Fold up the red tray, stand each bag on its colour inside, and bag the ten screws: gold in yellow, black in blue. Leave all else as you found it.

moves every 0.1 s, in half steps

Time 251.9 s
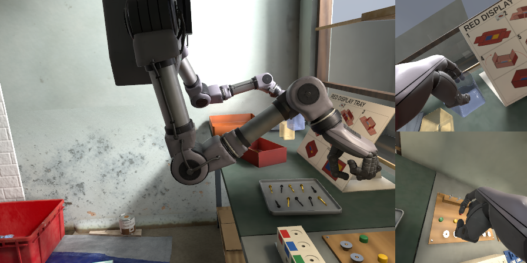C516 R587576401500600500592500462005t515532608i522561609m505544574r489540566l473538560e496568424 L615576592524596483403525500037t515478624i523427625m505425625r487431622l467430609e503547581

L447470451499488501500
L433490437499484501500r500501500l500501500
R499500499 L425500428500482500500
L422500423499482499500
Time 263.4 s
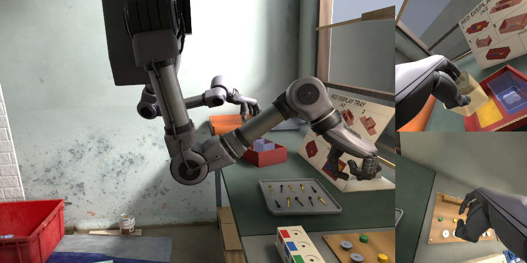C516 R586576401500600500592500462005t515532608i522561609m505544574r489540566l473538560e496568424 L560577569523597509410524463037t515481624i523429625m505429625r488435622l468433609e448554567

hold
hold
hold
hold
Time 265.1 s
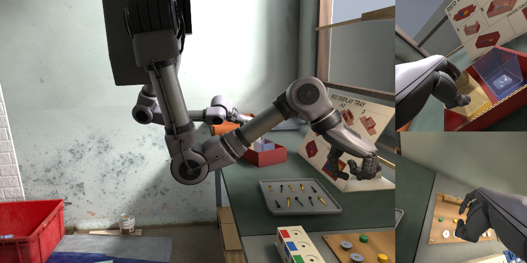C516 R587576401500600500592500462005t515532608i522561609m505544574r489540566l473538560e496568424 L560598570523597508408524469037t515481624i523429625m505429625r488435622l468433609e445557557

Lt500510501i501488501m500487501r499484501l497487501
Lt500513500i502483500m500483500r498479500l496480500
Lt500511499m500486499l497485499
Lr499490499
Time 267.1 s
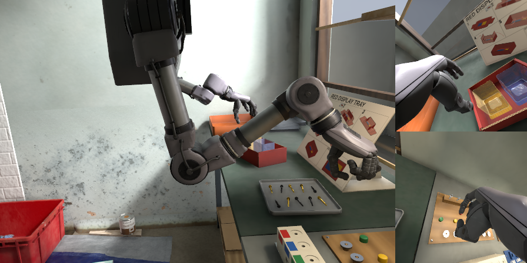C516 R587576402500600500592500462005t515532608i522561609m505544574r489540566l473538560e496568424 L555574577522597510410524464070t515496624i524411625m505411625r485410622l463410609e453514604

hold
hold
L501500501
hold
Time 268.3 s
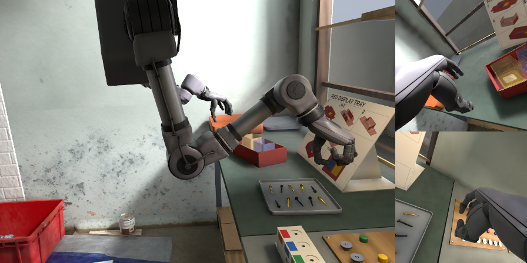C516 R585576426500600500597500478005t516532608i522561609m505544574r489540566l473538560e492568434 L524574594520597513417524449070t515496624i524411625m505411625r485410622l463410609e419513605

B464516574
B461517579
B459518582
B459517583
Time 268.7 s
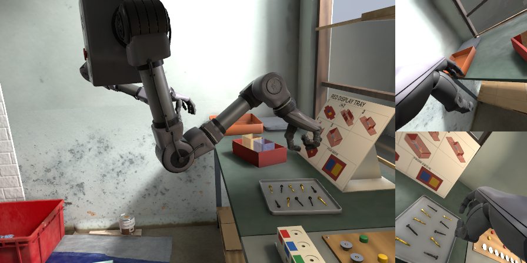C516 R576576459500600500600500500005t516532608i522561609m505544574r489540566l473538560e483568445 L479574609517597517431524432070t515496624i524411625m505411625r485410622l463410609e375513596

B459517583
B459517583
B462517578
B465516572
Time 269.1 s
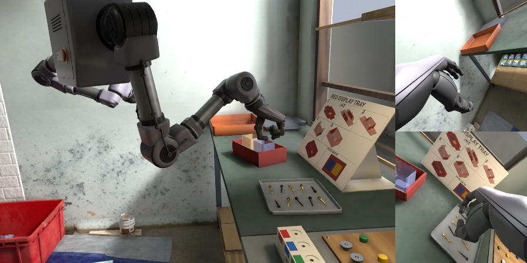C516 R558576490500600500597500523005t516532608i522561609m505544574r489540566l473538560e472568455 L429574614513597520449524417070t515496624i524411625m505411625r485410622l463410609e331513576

B468514566
B471513560
B475511551
B480510542
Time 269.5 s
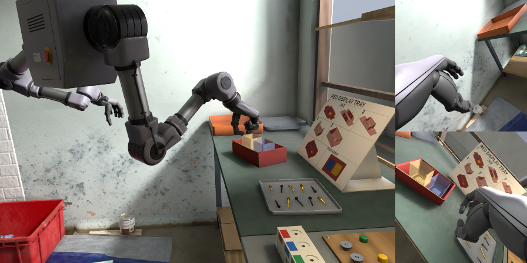C516 R541576510500600499592500540005t516532608i522561609m505544574r489540566l473538560e462568461 L393574609509597522464524410070t515496624i524411625m505411625r485410622l463410609e303513556

B485507531
B491504519
B496502508
hold
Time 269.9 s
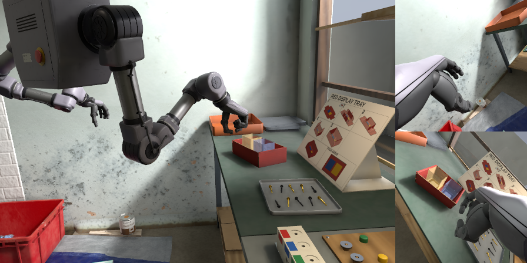C516 R534576517500600500589500546005t515532608i522561609m505544574r489540566l473538560e459568462 L380574606508597523470524408070t515496624i524411625m505411625r485410622l463410609e293513546

hold
hold
hold
hold
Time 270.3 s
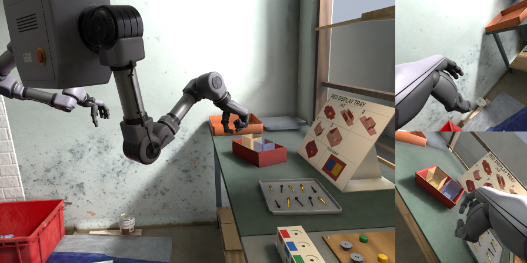C516 R535576517500600500589500546005t516532608i522561609m505544574r489540566l473538560e459568462 L380574606507597523470524408070t515496624i524411625m505411625r485410622l463410609e293513547

hold
R532510470500512500500
R563522439500524500500
R581526420500530500500
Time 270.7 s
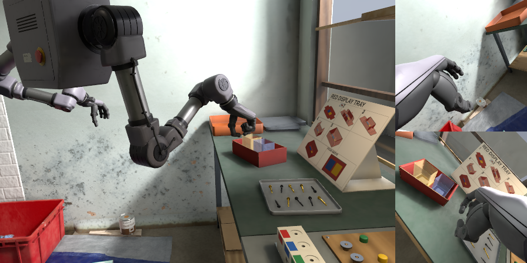C516 R543579509500600500593500536005t516532608i522561609m505544574r489540566l473538560e466568454 L380574606508597523470524408070t515496624i524411625m505411625r485410622l463410609e293513547

R579524423500532500500
R576528426500532500500
R573530429500530500500
R573534429499528499500
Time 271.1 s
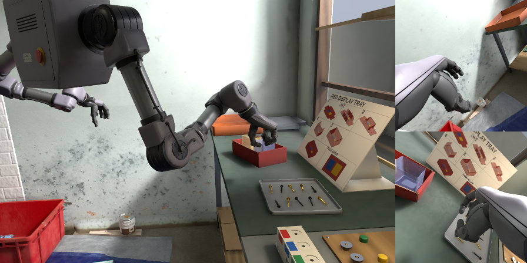C516 R557584495499600500599501517005t516532608i522561609m505544575r489540566l473538560e482564434 L380574606508597523470524408070t515496624i524411625m505411625r485410622l463410609e293513547

R569536433500526497500
R566542436501526499500
R565546437500526500500
R565548437499526499500
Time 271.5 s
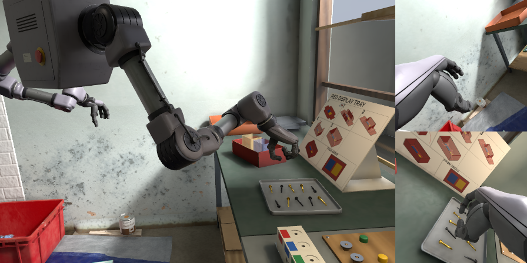C516 R573594480499600500600501496005t516532608i522561609m505544575r489540566l473538560e491558423 L380574606508597523470524408070t515496624i524411625m505411625r485410622l463410609e293513547

R559544443499524499500
R535528464
R514510486501506499500
hold
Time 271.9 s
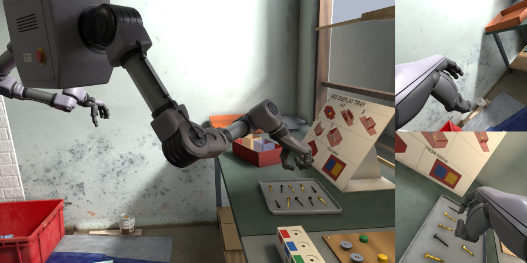C516 R579599473500600500599500486005t516532608i522561609m505544575r489540566l473538560e494556420 L380574606507597523470524408070t515496624i524411625m505411625r485410622l463410609e293513547

hold
R484510476499510499500
R469522449499520499500
R459530434500526500500
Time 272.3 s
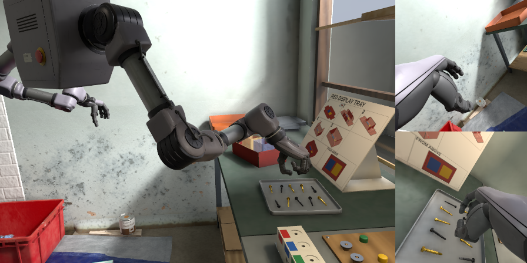C516 R575601467501600500597499477005t516532608i522561609m505544575r489540566l473538560e492555416 L380574606507597523470524408070t515496624i524411625m505411625r485410622l463410609e293513547

R460530432500526500500
R464530437500526500500
R466528441499526501500
R477516461499516501500
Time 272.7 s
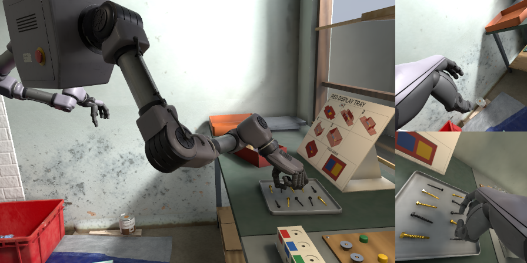C516 R568607456500600500592500462005t516532608i522561609m505544575r489540566l473538560e487553406 L380574606507597523470524408070t515496624i524411625m505411625r485410622l463410609e293513547

R490506485
hold
hold
hold
hold
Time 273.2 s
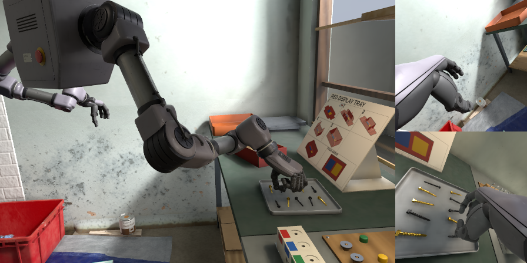C516 R567607454500600500591500459005t516532608i522561609m505544575r489540566l473538560e486552405 L380574606507597523470524408070t515496624i524411625m505411625r485410622l463410609e293513547

R503522506496500490500
R501542510493498482500
R496546513494498486500
R496534507497498492500
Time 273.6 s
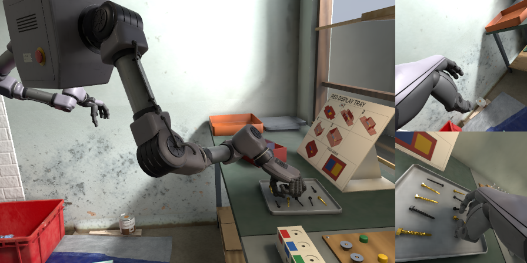C516 R567614455508600496591491460005t516532608i522561609m505544575r489540566l473538560e481558411 L380574606507597523470524408070t515496624i524411625m505411625r485410622l463410609e293513547

R503516500
hold
hold
Rt500501500i500498500
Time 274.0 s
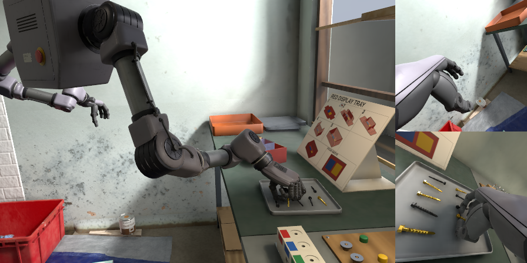C516 R568616455510599496591489461005t516532608i522561609m505544575r489540566l473538560e479559412 L380574606507597523470524408070t515496624i524411625m505411625r485410622l463410609e293513547

Rt500504500i500495500
hold
Rt500504500i500495500
Rt500503500i500495500
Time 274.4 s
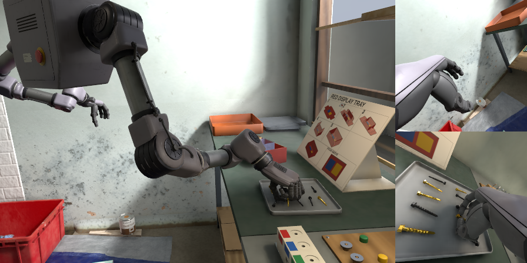C516 R568616455510599496591490461000t516536608i522556610m505544575r489540566l473538560e479559412 L380574606507597523470524408070t515496624i524411625m505411625r485410622l463410609e293513547

Rt500503500i500495500
Rt500503500i500495500
Rt500500499i500499499
Rt501502498i500497497m500500498r500500499l500500499
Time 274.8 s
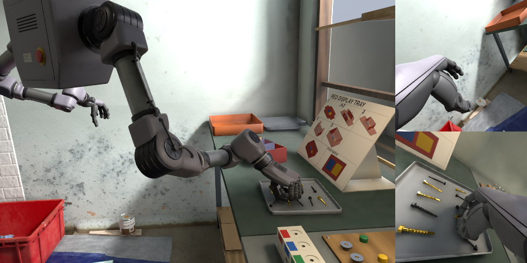C516 R568616455510599496591489461000t515537609i521552610m505544575r489540566l473538560e479559412 L380574606507597523470524408070t515496624i524411625m505411625r485410622l463410609e293513547

Rt501505497i500495496m500500497r500500497l500500497
Rt501503498i500497498m500500497
R500492500t501504499i500496498m500500497r500500497l500500497
R500482500i500495498m500500497r500500497l500500498
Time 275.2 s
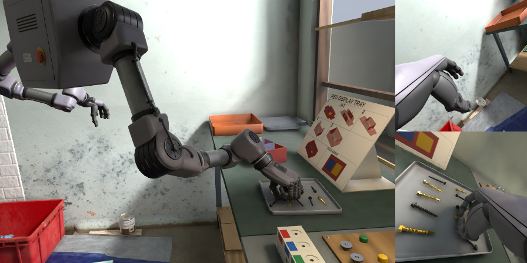C516 R568615455510599496591490461000t515538607i521552609m505544571r489540563l473538557e479558412 L380574606507597523470524408070t515496624i524411625m505411625r485410622l463410609e293513547

R500468500t501502500i500497499m500500497l500500498
R500460500m500500497r500500497l500501498
R500470500i500498498m500500497r500501498
Rt500502499
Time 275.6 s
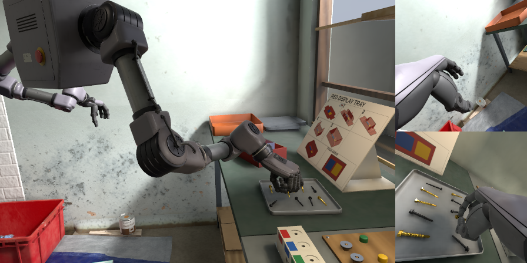C516 R568609455510599496591489461000t516538608i521552610m505544567r489541559l473539554e481556409 L380574606508597523470524408070t515496624i524411625m505411625r485410622l463410609e293513547

hold
hold
hold
hold
R503500500
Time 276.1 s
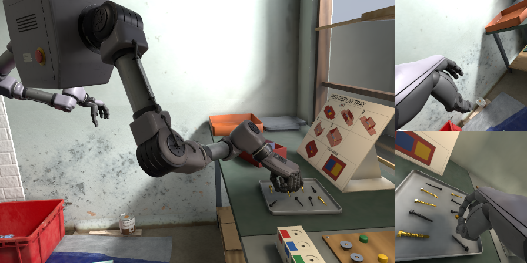C516 R568609455510599496591489461000t515538608i521552609m505544566r488541559l473539554e481556409 L380574606507597523470524408070t515496624i524411625m505411625r485410622l463410609e293513547

hold
hold
hold
R496486541500494500500
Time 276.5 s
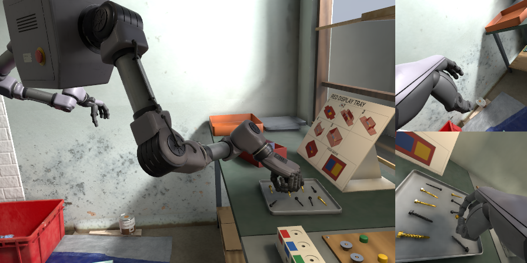C516 R568609455510599496591490461000t515538608i521552609m505544566r488541559l473539554e482556409 L380574606507597523470524408070t515496624i524411625m505411625r485410622l463410609e293513547

R493472583500488503500
R494464609501486504500
R494462612500486503500
R492464605500486503500
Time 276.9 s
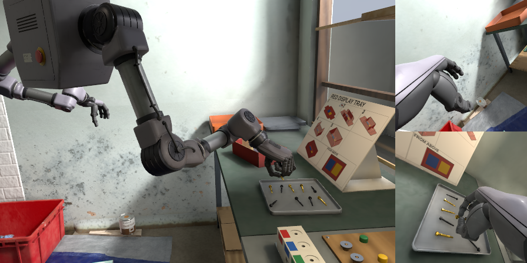C516 R567602474508600497595491469000t515538608i521552609m505544566r488541559l473539554e480563426 L380574606507597523470524408070t515496624i524411625m505411625r485410622l463410609e293513547

R492466605500486503500
R492466605500486503500
R494466606500486503500
R492468605503486503500
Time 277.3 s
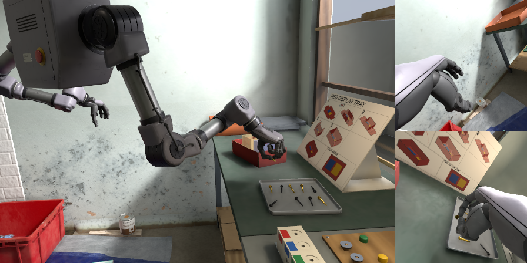C516 R565595496507600497597493479000t515538608i521552609m505544566r488541559l473539554e479566448 L380574606507597523470524408070t515496624i524411625m505411625r485410622l463410609e293513547

R492470605503486503500
R492476608500486503500
R492486608500486503500
R492494610501486501500
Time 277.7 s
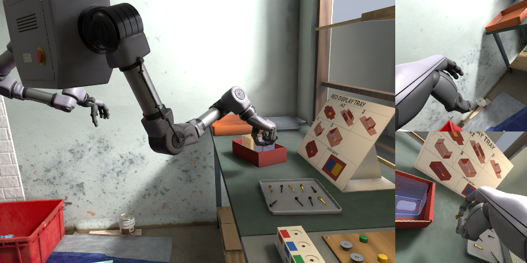C516 R563590519504600498599495489000t515538608i521552609m505544566r488541559l473539554e478563469 L380574606507597523470524408070t515496624i524411625m505411625r485410622l463410609e293513547

R491500609503486503500
R491502609501486504500m500500501
R492502610500486503500
R494502609501486501500t501503499i500497498m500501500
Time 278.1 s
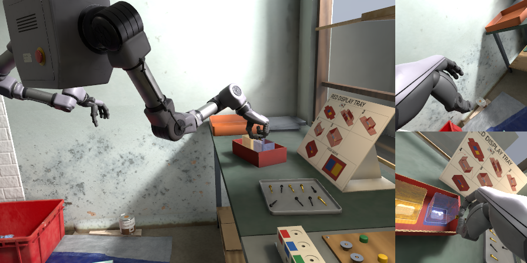C516 R561590541502600499600498499000t515538608i521552609m505544567r488541559l473539554e478556486 L380574606507597523470524408070t515496624i524411625m505411625r485410622l463410609e293513547

R492502613501484501500i500496498m500501498r500501499l500501499
R492502613503484503500t501504498i500495497r500501498l500501498
R492502605503486503500i500496498
R495514582501490501500t500501499i500499499m500500501r500499500l500499500
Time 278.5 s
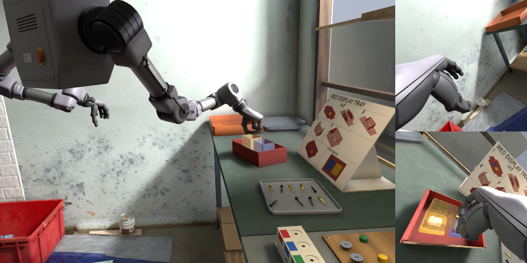C516 R560590562501600500600499509000t515538608i521552609m505545565r488542558l472540552e481545501 L380574606507597523470524408070t515496624i524411625m505411625r485410622l463410609e293513547

R496526552501494501500t500499500i500501500r500499502l500499502
R499526524
R500514506t500499500i500502500r500500501l500500501
R501506499500500500500t500498500
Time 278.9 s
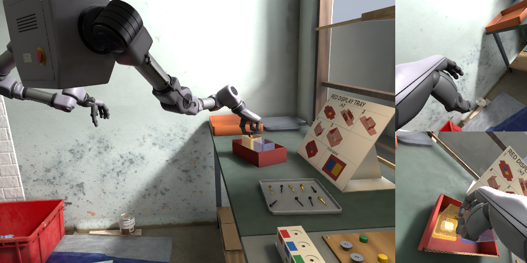C516 R559594572500600500599500512000t515537608i521553609m505545566r488541559l473539554e483539505 L380574606507597523470524408070t515496624i524411625m505411625r485410622l463410609e293513547

Rt500495500i501506500m500499504r500499503l500499502
Rt500495500i501507500m500499505r500499505l500499504
Rm500500505r500499505l500499504
Rt500499500m500500504r500500504l500500503
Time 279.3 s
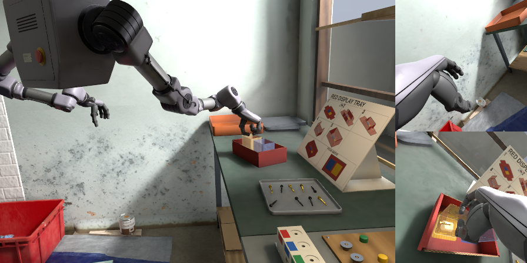C516 R559595572500600500599500512005t515532608i522560609m505544571r489540564l473538558e483539505 L380574606507597523470524408070t515496624i524411625m505411625r485410622l463410609e293513547

R500494492
R505480472500502500500m500499502l500500501
R511474443500504500500
R516482412500506500500m500500501
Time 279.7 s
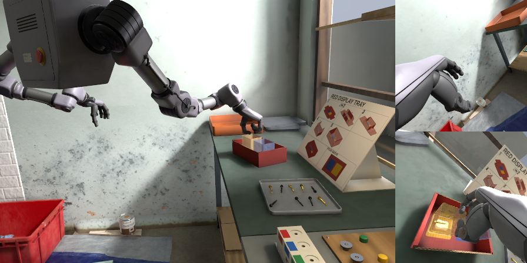C516 R560592568500600500599500511005t515532608i522561609m505543574r489540566l473538559e482544501 L380574606507597523470524408070t515496624i524411625m505411625r485410622l463410609e293513547

R518494391500508500500
R520498382500510500500
R520498382500510500500
R522498384499510501500
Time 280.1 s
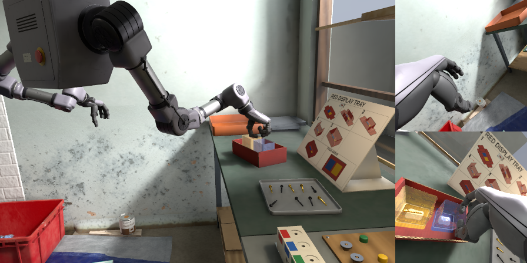C516 R564590543500600501600500505005t515532608i522561609m505544574r489540566l473538559e481555486 L380574606508597523470524408070t515496624i524411625m505411625r485410622l463410609e293513547

R520500385499508501500
R520502385499508501500
R519510390499508499500
R520520391499510499500
